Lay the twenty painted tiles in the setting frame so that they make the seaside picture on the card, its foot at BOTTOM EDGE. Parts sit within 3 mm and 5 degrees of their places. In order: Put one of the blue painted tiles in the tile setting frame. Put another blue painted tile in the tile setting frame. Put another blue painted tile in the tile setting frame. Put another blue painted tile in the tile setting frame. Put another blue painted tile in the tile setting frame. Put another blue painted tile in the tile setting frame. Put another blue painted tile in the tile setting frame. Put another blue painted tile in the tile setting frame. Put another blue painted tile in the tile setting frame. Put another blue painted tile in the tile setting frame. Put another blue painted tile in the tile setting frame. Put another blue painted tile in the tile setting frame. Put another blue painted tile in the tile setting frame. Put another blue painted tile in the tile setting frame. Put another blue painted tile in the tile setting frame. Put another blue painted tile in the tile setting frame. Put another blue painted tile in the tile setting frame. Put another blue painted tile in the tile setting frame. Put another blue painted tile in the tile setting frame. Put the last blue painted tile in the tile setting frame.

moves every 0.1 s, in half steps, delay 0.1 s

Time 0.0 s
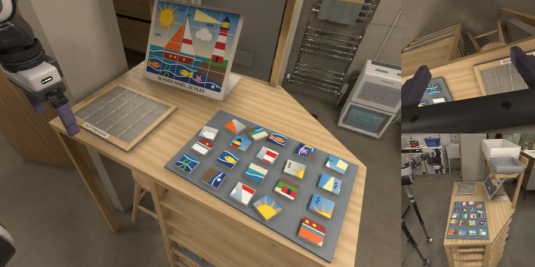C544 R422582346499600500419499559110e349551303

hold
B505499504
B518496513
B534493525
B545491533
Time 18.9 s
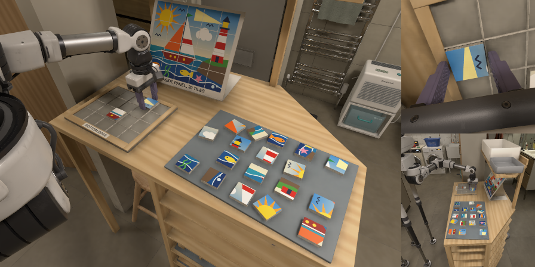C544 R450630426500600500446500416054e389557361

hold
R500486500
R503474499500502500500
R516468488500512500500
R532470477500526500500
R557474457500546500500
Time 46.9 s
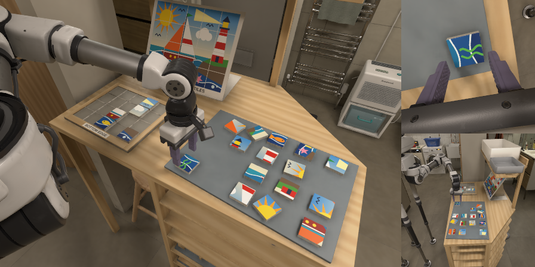C544 R487624358499600501439500420054e400545367

hold
hold
hold
R500510500
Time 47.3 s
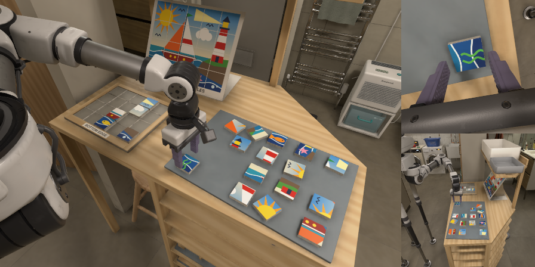C544 R487624358499600500440500420054e400545367

R502520501
R502528501
R500526500
R498518499
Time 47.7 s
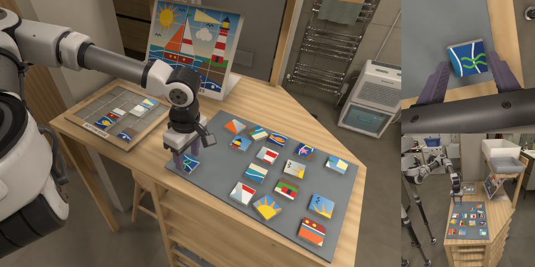C544 R487629358499600500440500420054e401548367

R500510500
hold
hold
hold
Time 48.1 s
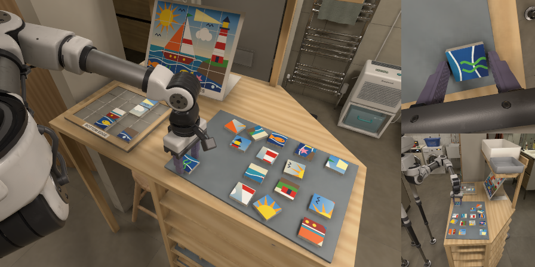C544 R487630358499600500440500420054e401548368

R499500502500500500490
hold
R500500500
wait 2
R500500500500500500495
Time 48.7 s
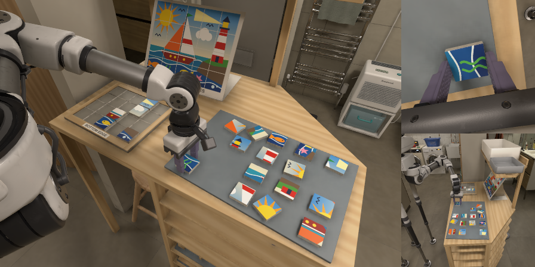C544 R487630358499600500440500420047e401548368

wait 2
R500486500
R497472501
R482470509500498500500
R464476522
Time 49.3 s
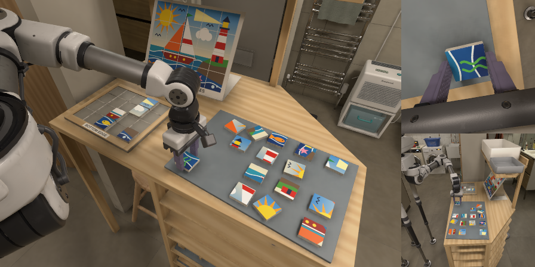C544 R486626359499600501440500420047e399546366

R435482541
R413484557501498498500e411494437
R398488565501496498500e405502427
R393492567500496500500
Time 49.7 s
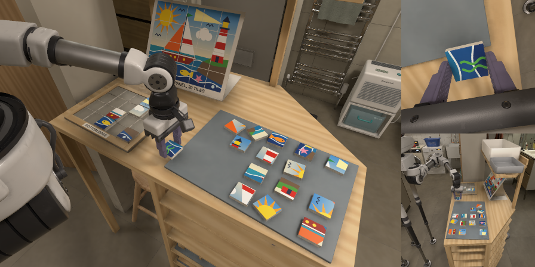C544 R470623369500600500441500419047e383545355

R391496567
R391498569501498503500
R391498567502496501500
R393498567
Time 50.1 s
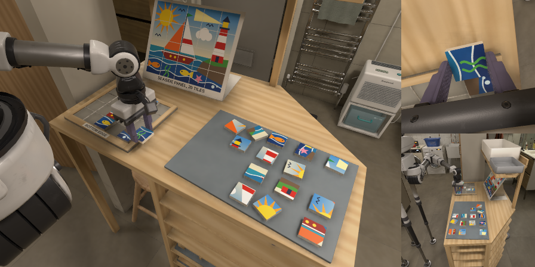C544 R448622382500600500443500418047e370544341

R393502567500496500500
R391502569
R391504569501496503500
R393506567
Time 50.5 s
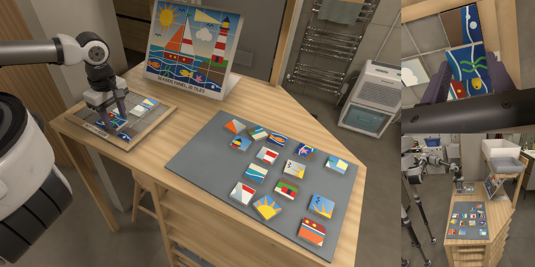C544 R426623395500600500445500417047e364546333

R404508560502496501500
R418508550
R441512536
R464514522
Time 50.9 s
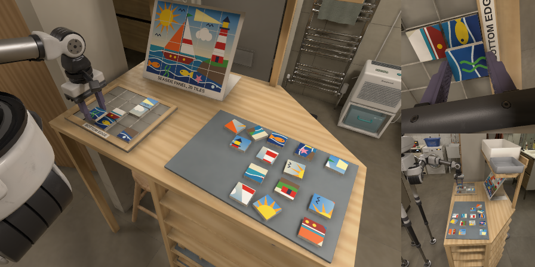C544 R409624405500600500446500416047e363548330

R486510510
hold
hold
hold
R500508500
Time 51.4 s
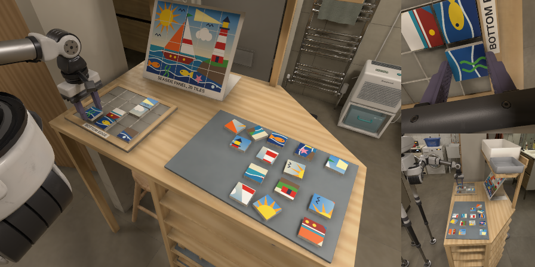C544 R408626407500600501446500416047e363549331

R500516500
R500520500
R500520500
R500514500
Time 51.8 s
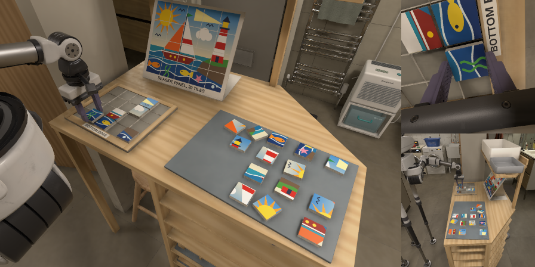C544 R408629407500600501446500416047e363551331

R500508500500500500510
R500502500500500500507
R500502500
hold
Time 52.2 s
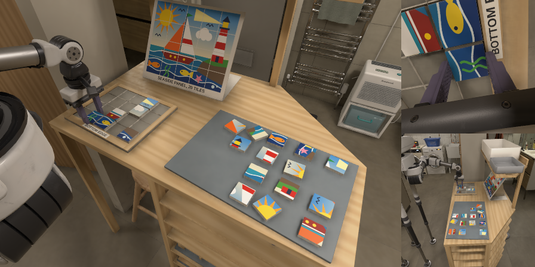C544 R407630407500600501446500416047e363551331

hold
hold
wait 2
R500488500
R503476499
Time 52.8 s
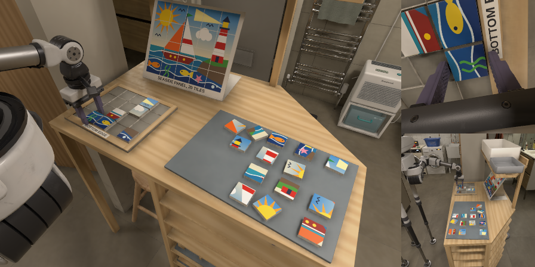C544 R407630407500600500446500416054e363551331

R517470493
R539474481
R573476466
R600478454
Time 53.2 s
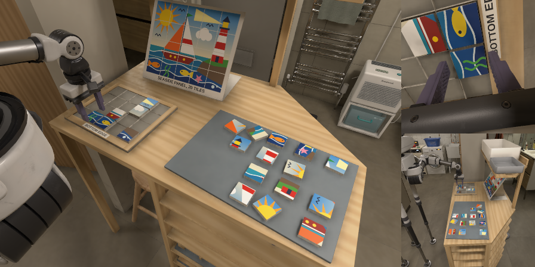C544 R413625404500600501446500416054e363547332

R615482448e518492529
R618488444498500499500e527492540
R620494443e533494548
R620496443
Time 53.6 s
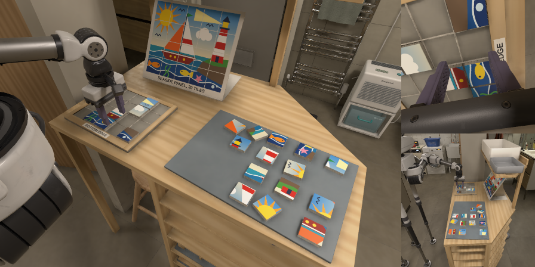C544 R435622394499600501446500416054e369545339

R620496443
R620496443
R620498443
R620500443
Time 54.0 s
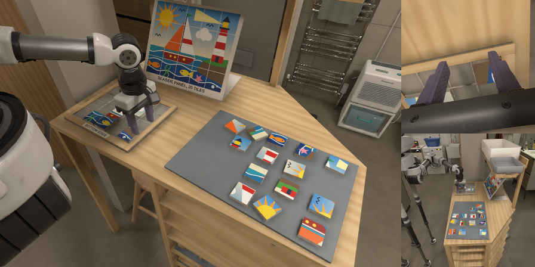C544 R460621383500600501446500416054e380543352

R620500445
R620500443498502499500
R620502445
R620502445
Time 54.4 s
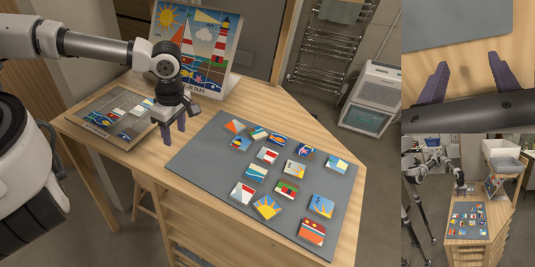C544 R484621372499600500446500416054e399543366

R620504445
R620504443
R620506443
R618506444
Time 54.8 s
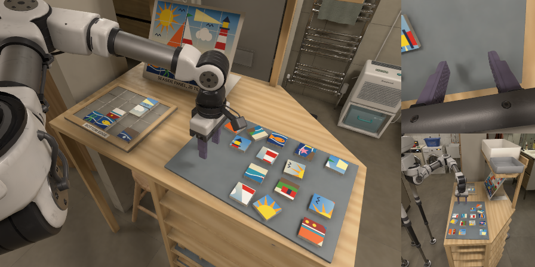C544 R508622361500600500445500416054e425545375

R605506451
R590508459
R564510470
R541510481
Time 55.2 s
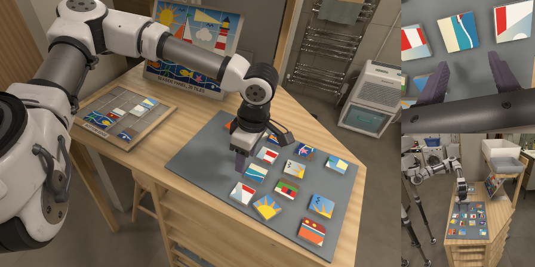C544 R528623351500600500446500416054e446547377

R519506493
hold
hold
R500510500
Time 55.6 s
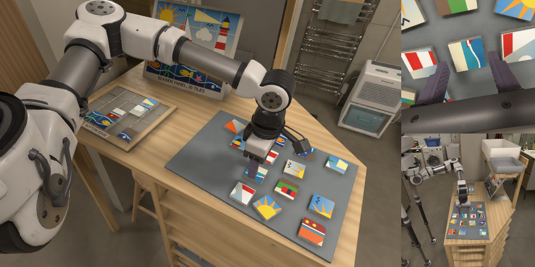C544 R532624350500600500446500416054e448547377

R501520498
R501528498
R500526500
R500518500
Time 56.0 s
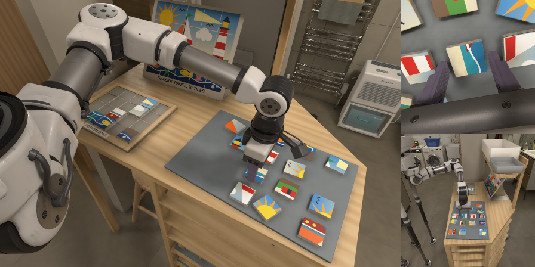C544 R532629350500600500445500416054e449550377

R500508500
R500502500
hold
R499500502500500500490
hold
R500500500
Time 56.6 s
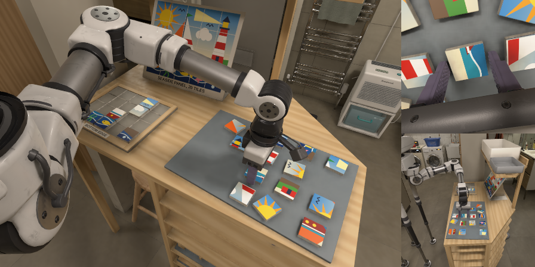C544 R532630350500600500445500416054e449550377

hold
hold
R500500500500502500495
hold
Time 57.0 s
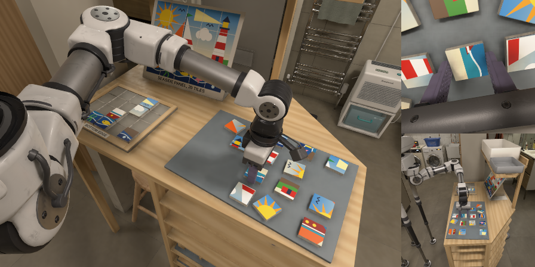C544 R532630350500600500445500416047e449550377

hold
R500486500
R497474501
R482472509
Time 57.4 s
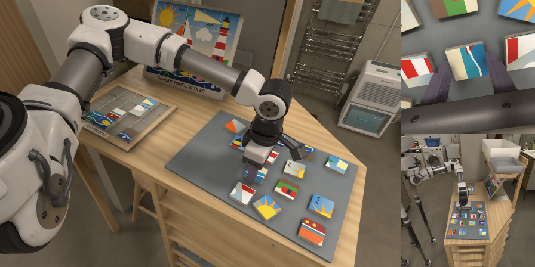C544 R532628350500600500445500417047e449549377

R464480522
R433486540500498500500e418494500
R408488555
R391490562
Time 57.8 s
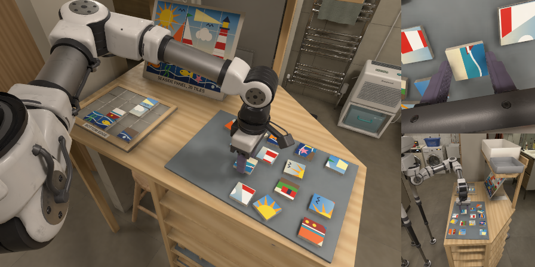C544 R520624357500600500445500416047e434547377

R388490566
R387494568
R389496568
R387498568
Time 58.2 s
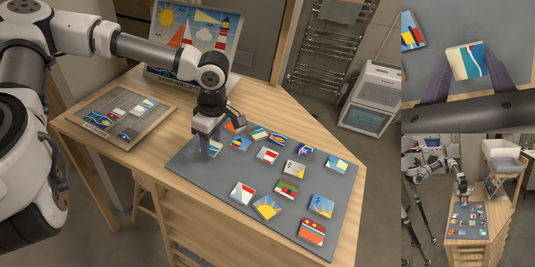C544 R497623370500600500445500416047e409545371

R388496566
R387498568
R389498568
R387500568
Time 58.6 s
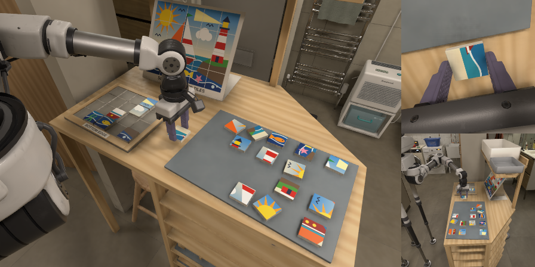C544 R475622383500600500445500416047e390544360

R387500568
R387500568502498501500
R387500568
R387502568
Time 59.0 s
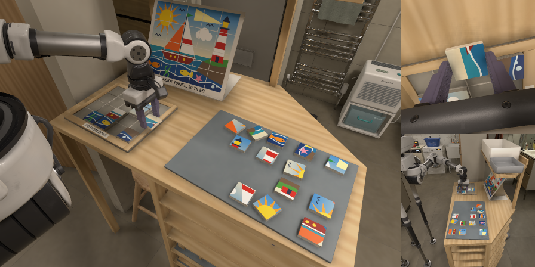C544 R452622397500600500446500416047e377545349

R387504568
R387504568
R387504568
R387504568
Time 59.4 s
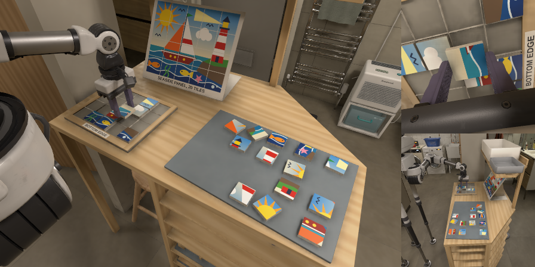C544 R429623410500600500446500416047e371547343

R389506566
R398506560
R414508553
R440510538
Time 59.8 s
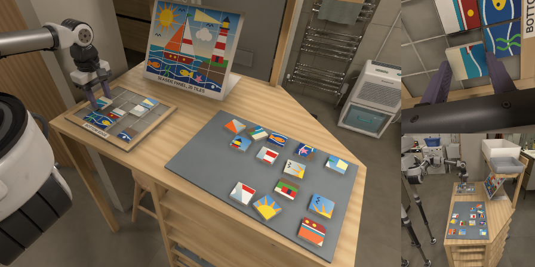C544 R408624422501600500446500416047e370550342

R464510522
R484506510
R495502503
hold
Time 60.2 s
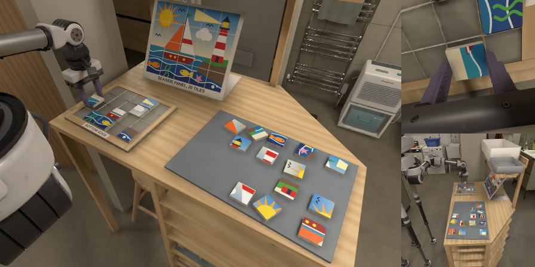C544 R403626425500600500446500416047e370552343

hold
R502508501
R502516501
R502522501
R500520500
